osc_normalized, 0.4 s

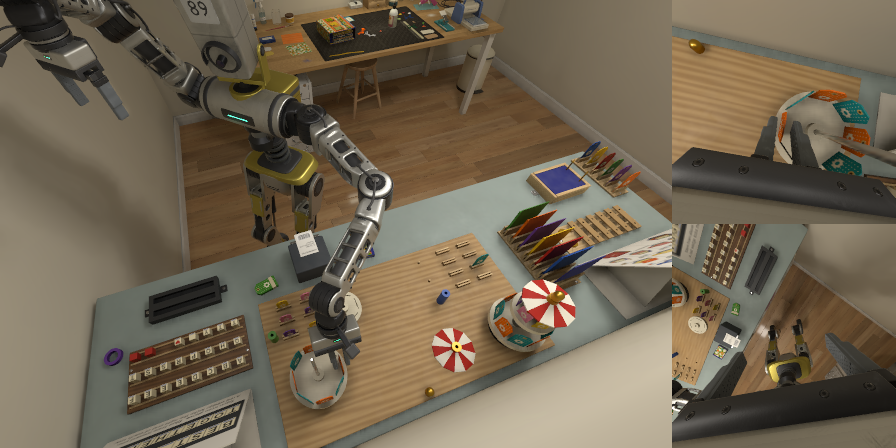R 398 -67 565, 0 0 -100, 0 -100 0, 110. L 549 550 123, 31 30 -90, 69 -72 0, 20. Base. Camera 682 620 921, -51 -27 -82, -44 90 -2

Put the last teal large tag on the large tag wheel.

[0.000, 0.000, 0.000, 0.000, 0.000, 0.000, -1.00, -0.113, 0.063, 0.199, 0.000, 0.000, 0.132, 0.64, 0.000, 0.000, 0.000]
